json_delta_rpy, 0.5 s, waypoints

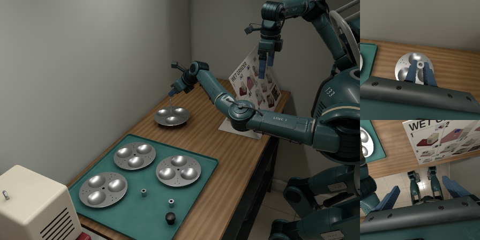R 352 -16 326, 0 0 -100, 0 -100 0, 110. L 745 17 160, 70 -12 -70, -15 -99 1, 17. Base. Camera 113 1049 809, 42 -72 -55, -88 -48 -5

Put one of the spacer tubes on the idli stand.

{"left": {"position": {"x": 11.2, "y": 0.0, "z": -10.6}, "rotation": {"roll": 0.7, "pitch": 0.1, "yaw": 0.5}, "grip": 0.00}, "base": {"forward": -0.2, "left": 0.0, "turn_left": 0.0}}
